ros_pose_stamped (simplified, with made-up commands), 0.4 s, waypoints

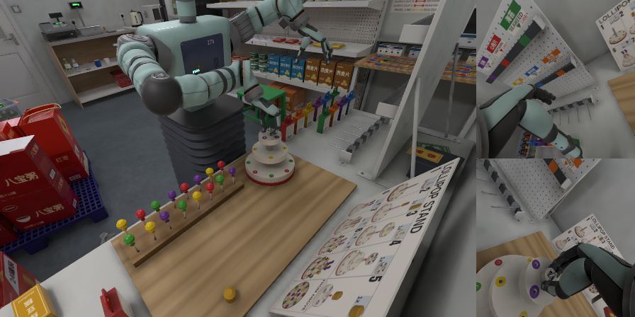R 416 -9 184, 3 -6 -100, 98 18 2, 18, tips 14 22 104, 18 54 106, 4 51 105. L 420 202 357, 0 0 -100, -87 -50 0, 81, tips 13 10 103, 18 -89 104, 3 -90 105. Base. Camera 838 -525 577, -60 52 -61, 69 72 -7
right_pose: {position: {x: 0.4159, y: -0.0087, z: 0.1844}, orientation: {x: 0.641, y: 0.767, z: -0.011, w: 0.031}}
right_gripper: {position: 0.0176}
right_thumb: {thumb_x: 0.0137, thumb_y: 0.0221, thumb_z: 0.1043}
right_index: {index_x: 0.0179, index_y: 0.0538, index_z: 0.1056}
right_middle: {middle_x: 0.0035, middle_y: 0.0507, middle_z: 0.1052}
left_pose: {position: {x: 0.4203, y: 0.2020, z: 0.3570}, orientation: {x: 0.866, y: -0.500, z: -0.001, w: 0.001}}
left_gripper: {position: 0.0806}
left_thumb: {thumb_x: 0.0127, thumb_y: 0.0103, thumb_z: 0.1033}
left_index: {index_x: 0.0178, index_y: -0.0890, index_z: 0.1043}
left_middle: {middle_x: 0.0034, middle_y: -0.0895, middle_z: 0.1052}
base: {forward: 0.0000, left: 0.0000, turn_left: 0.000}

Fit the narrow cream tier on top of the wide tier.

right_pose: {position: {x: 0.4159, y: -0.0087, z: 0.1843}, orientation: {x: 0.640, y: 0.767, z: -0.011, w: 0.031}}
right_gripper: {position: 0.0222}
right_thumb: {thumb_x: 0.0138, thumb_y: 0.0189, thumb_z: 0.1042}
right_index: {index_x: 0.0174, index_y: 0.0570, index_z: 0.1057}
right_middle: {middle_x: 0.0032, middle_y: 0.0532, middle_z: 0.1053}
left_pose: {position: {x: 0.4204, y: 0.2019, z: 0.3569}, orientation: {x: 0.866, y: -0.500, z: -0.001, w: 0.001}}
